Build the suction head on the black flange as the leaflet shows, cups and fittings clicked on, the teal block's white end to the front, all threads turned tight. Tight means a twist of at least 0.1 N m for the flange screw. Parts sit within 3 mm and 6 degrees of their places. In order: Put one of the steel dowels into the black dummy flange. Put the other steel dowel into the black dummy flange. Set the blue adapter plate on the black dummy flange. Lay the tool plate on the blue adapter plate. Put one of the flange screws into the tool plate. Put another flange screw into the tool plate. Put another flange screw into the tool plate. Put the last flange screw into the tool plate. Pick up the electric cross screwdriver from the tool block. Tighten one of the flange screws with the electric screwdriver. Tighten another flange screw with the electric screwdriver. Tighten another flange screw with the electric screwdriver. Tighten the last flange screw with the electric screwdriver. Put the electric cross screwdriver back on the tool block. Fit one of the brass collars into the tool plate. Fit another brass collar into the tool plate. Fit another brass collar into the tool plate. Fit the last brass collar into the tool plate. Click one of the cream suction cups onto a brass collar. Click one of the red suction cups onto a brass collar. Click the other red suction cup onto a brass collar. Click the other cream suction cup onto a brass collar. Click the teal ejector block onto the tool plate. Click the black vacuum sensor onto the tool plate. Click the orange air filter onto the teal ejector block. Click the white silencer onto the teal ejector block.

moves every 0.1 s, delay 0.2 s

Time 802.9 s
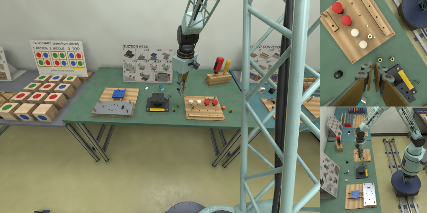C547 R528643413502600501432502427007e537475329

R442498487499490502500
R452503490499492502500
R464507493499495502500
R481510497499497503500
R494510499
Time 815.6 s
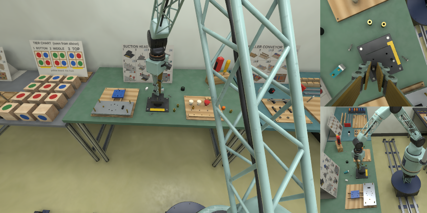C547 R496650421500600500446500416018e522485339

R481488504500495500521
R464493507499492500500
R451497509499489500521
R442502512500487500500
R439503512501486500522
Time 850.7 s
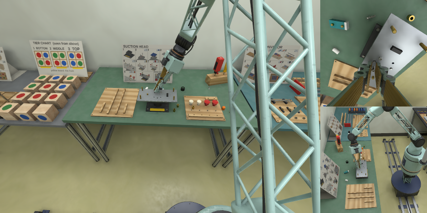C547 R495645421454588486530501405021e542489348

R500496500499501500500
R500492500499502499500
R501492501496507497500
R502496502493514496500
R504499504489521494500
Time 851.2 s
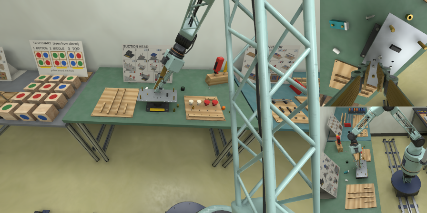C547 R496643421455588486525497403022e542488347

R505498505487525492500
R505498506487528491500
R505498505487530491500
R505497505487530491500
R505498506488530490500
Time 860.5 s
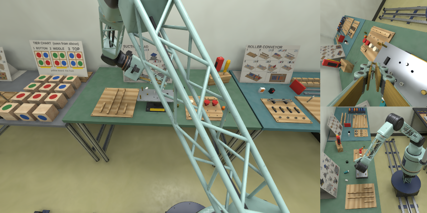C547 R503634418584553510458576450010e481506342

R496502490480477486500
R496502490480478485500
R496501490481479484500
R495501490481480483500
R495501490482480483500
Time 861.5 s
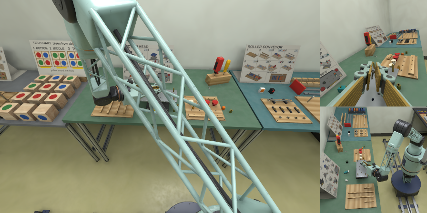C547 R499636408584521551547522414010e462510330

R497507495491491488500
R498510497495496493500
R499512498
hold
R501502500
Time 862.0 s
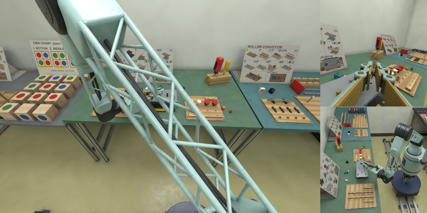C547 R498640406579513560561500421010e457516330

R501500500
hold
hold
R499501500
R499503500499500501500
R499505500
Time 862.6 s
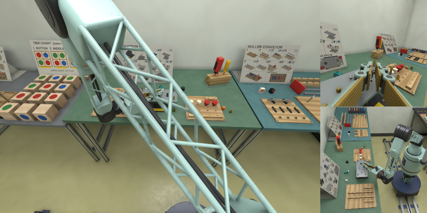C547 R498641406579514560560500420010e456517330

R500505500
R500506500
R500505500
R500505500
R500505500
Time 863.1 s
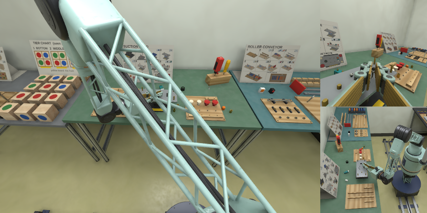C547 R498644406579515560560500420010e456518331

R500506500
R500506500
R500505500
R500504500
R500503500
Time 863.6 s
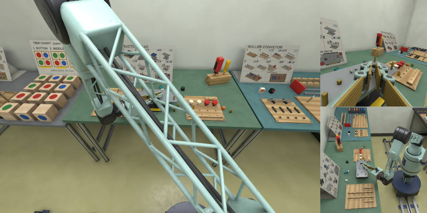C547 R498646406579515560560500420010e454521332

hold
hold
R500500500500500500511
hold
hold
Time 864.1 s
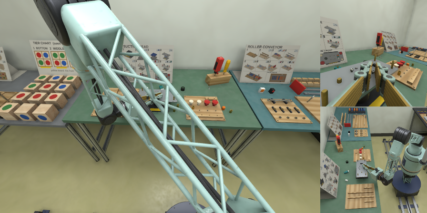C547 R498647406579515560560500420010e454521332

hold
hold
hold
R500498500
R500493500
R503484501500501501500
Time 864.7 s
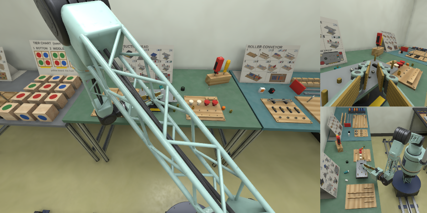C547 R498646406579515560560500420021e454521332

R506475503500503502500
R516474508501510506500
R530481515502519511500
R542489521503525515500
R545494523503528516500
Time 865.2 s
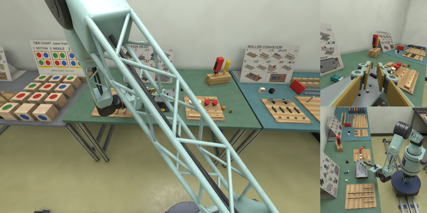C547 R504636409585521548548506412021e465511333

R545496523504528517500
R546497524506527518500
R547496523508527518500
R546498523508526517500
R545499523509526517503
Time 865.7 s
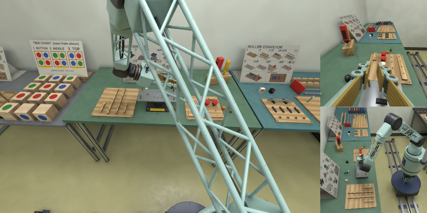C547 R529634421588548504493521403021e492506348

R545499523510526517500
R546500523511526517500
R546501523512525516500
R545501523514525516500
R545502524515526516500
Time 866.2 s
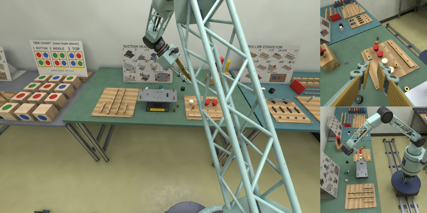C547 R552633434563574476441527424024e522505359

R546503523515526515500
R545505524516525515500
R545505523518525514500
R546504523519526514500
R545504523519526513500
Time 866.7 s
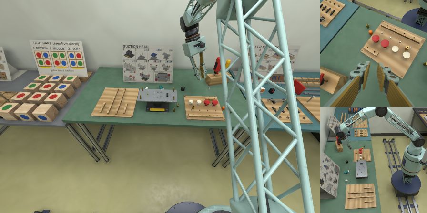C547 R579635448525594478405519474024e553503361

R545504524520526512500
R540514522518523511500
R534529517516519509500
R522541512512512505500
R509541504507505502500
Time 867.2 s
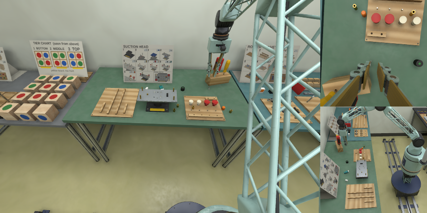C547 R598641459502600498401503516024e577502358

R500533500503501500500
R498523498
R498512498
R498506499
hold
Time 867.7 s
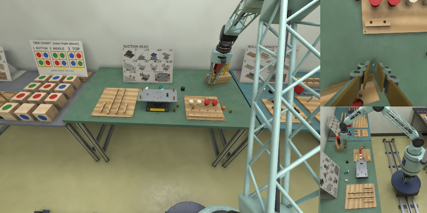C547 R601656460500600504402500521024e580506361

hold
R500500499
hold
R500501500
R500504500
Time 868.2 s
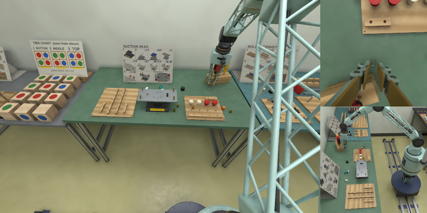C547 R601656460501600504402500521024e580506361

R500509500500499500500
R500515500
R500520500500499500500
R500522500
R500521500
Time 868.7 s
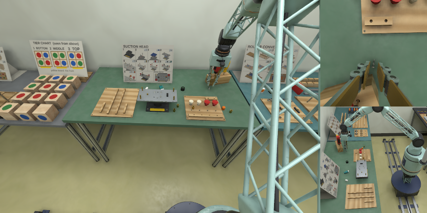C547 R601662460501600504402500520024e580509363

R500517500
R500511500
R500505500
R500502500
hold
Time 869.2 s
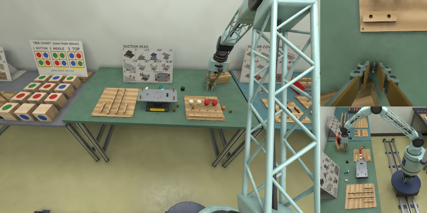C547 R601670460501600504402500520024e581513366

R500500500501500500476
hold
hold
hold
hold
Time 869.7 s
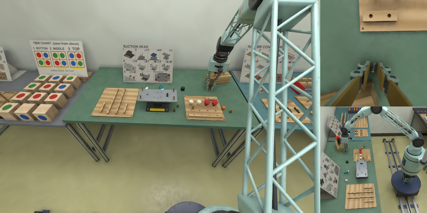C547 R601670460501600505402500520010e581512365

hold
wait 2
R500495500
R500489500
R500480500
R500473500499498500500
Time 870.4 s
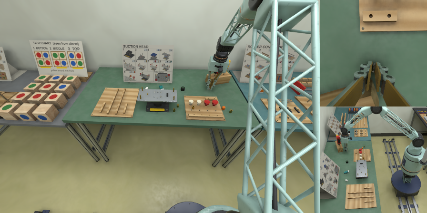C547 R601669460501600505402500520010e581511364

R498468499499491500500
R497469499499483500500
R496478499498475500500
R496490499498470500500
R495498499499467500500
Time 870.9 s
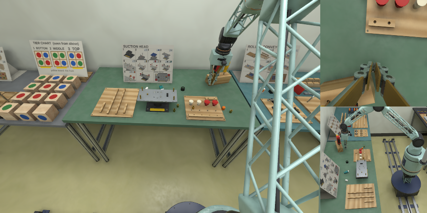C547 R600654460500600505400500502010e579504360

R495499498499467500500
R495500498500468500500
R495501498499468500500
R495500498500467501500
R495500498500467501500
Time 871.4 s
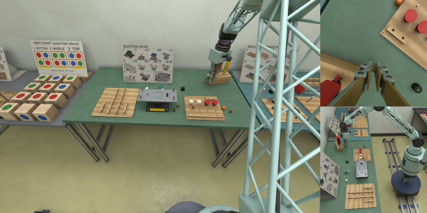C547 R597653459499600502417500445010e578504359

R496500498500468501500
R495500499500468501500
R495503499500467501500
R495507498500469501500
R497521498500477501500
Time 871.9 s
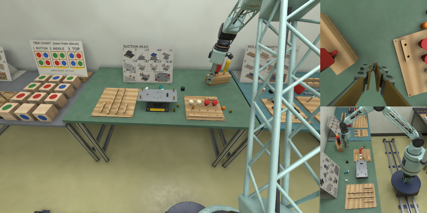C547 R594653458496600501470499405010e578505360

R498535499500485500500
R499537500501493500500
R500527500501498500500
R501515499
R500510500
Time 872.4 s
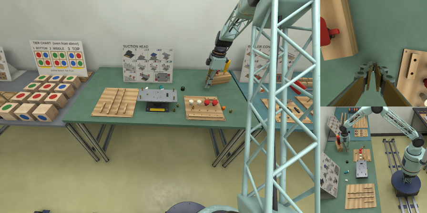C547 R593666457496600499495499400010e579512365

R500504500
hold
hold
hold
R500500500500499500511
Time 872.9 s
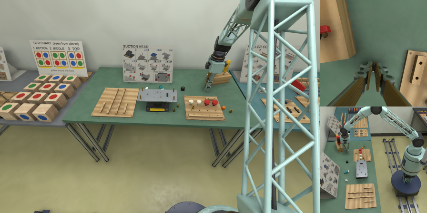C547 R593670457496600500495500400010e579513366

hold
hold
hold
R500497500
R500492500
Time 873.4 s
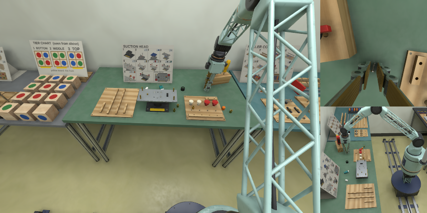C547 R593670457496600500496500400021e579513366

R499487500498500497500
R497485500493499492500
R495488500489499485500
R494492500486499477500
R494495499487499470503
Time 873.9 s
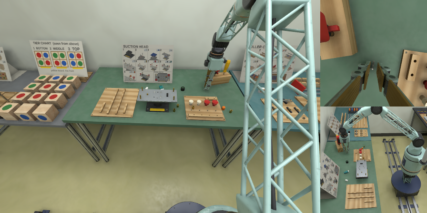C547 R592664457506600492496492400021e573513367

R493496500491498465500
R493495500497497462500
R493495502503496461500
R493496502507495463500
R493497502509494469500
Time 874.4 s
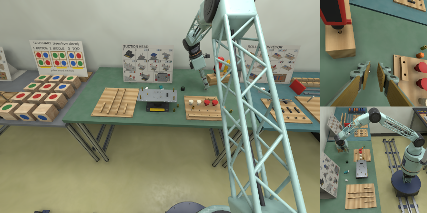C547 R590661457558580484491486401024e546524376

R495501501508494478500
R497507501505496487500
R499509501
hold
hold
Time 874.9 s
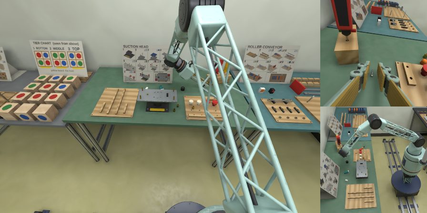C547 R588663457581558496496500400024e532530378

hold
hold
R500502500500502500500
R500505500500504500500
R500510501500505500500
R500514501500505500500
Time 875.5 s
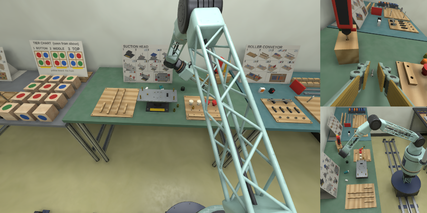C547 R587664457581558494493500400024e532533379

R500514501
R500511500
R500505500
hold
hold
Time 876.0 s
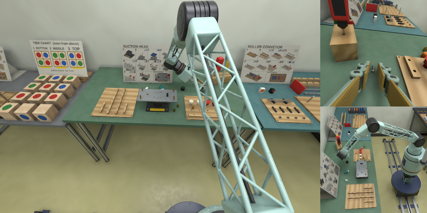C547 R588670458581558490488500401024e532539382

R500501500500500500476
hold
hold
hold
hold
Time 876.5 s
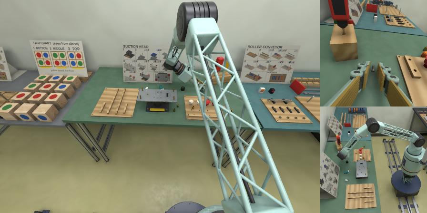C547 R587670458581558490488500401010e532539382

hold
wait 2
R500495500
R500489500
R499479500
R500470500
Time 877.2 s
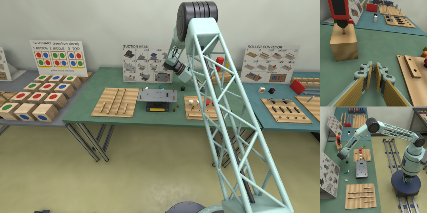C547 R587668458581558490488500401009e532537381

R500458500
R499448500
R492442496496500502500
R483444492492500506500
R467458484485499511500
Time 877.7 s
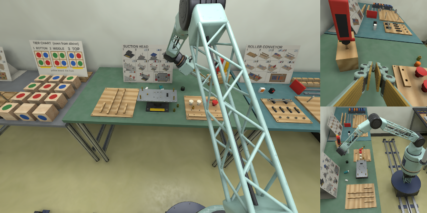C547 R587648458580559491489500401009e532522373

R452474477479497517500
R443487473476495521500
R440493471477495525500
R440498471478494527500
R441499471480492529500
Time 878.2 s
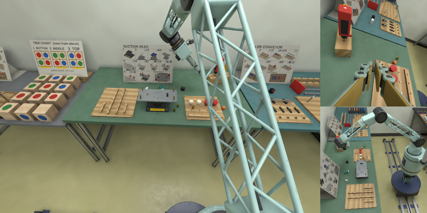C547 R562631445561575475505465406009e529510364

R440501472483491531500
R440501471486490532500
R440502472488489533500
R440503472490489534500
R439504472493488535500
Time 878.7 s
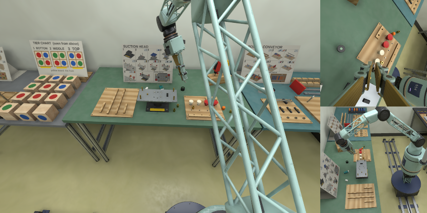C547 R530630430526588462546453424009e529503359

R440505471497488535500
R442506472500488535500
R446507475501489533500
R459515482502492525500
R475522489502496517500
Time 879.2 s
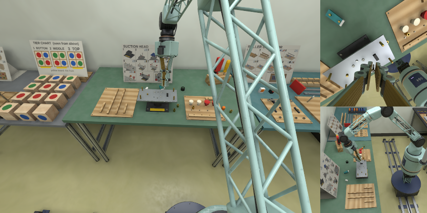C547 R502633417490590459579482441009e531495352

R488521495
R497516498
R500508500500500501500
hold
R500501500
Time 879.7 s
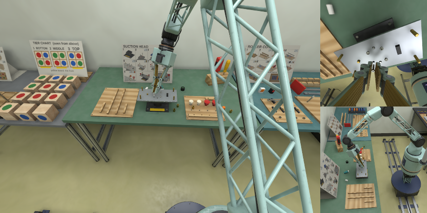C547 R493641412474587459584500446009e532497354

hold
hold
hold
R500501500
R500503500501500500500
R500505501
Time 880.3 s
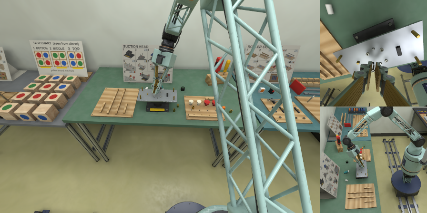C547 R493641412474588459584500446009e532497354

R500505501
R500505500
R500504499
R500504500
R500505500
